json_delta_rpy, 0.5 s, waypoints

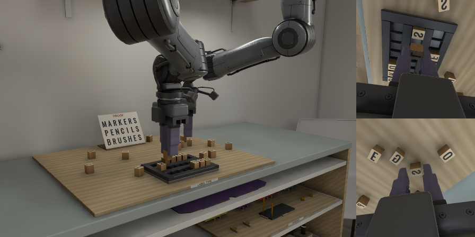R 367 -179 57, 1 0 -100, 80 -60 0, 26. L 177 35 73, 0 0 -100, 100 0 0, 19. Base. Camera -478 503 296, 79 -59 -17, -60 -80 0

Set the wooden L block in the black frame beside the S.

{"right": {"position": {"x": -0.6, "y": -0.5, "z": -16.8}, "rotation": {"roll": -0.2, "pitch": 0.7, "yaw": 0.0}, "grip": 0.27}, "left": {"position": {"x": -0.1, "y": 0.0, "z": -23.6}, "rotation": {"roll": -0.2, "pitch": -0.4, "yaw": 0.0}, "grip": 0.10}, "base": {"forward": -0.1, "left": 0.1, "turn_left": 0.0}}
